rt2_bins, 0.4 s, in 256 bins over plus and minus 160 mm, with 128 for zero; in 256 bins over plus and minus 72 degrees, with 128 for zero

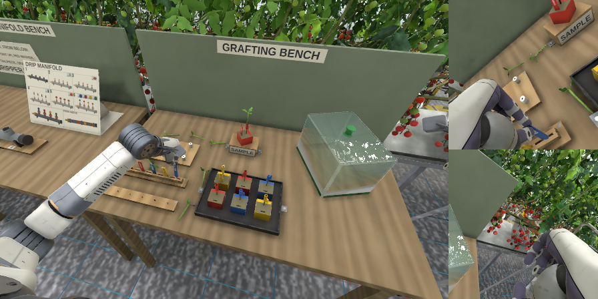R 549 -376 344, 35 -19 -92, 81 -43 40, 16, tips 17 25 107, 17 69 108, 6 43 74, -10 40 66, -22 39 60. L 550 311 116, 0 0 -100, -100 0 0, 0, tips 15 -39 124, 17 -51 126, 6 -44 68, -10 -40 61, -21 -40 55. Base. Head 15 45. Camera 129 21 665, 68 18 -71, 26 -97 0

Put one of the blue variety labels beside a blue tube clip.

0 128 128 128 128 128 128 212 128 128 128 128 128 128 128 128 128 128 128 128 128 128 128 128 127 132 128 128 128 255 128 128 128 128 128 128 128 128 128 127 127 127 128 127 127 128 128 128 128 128
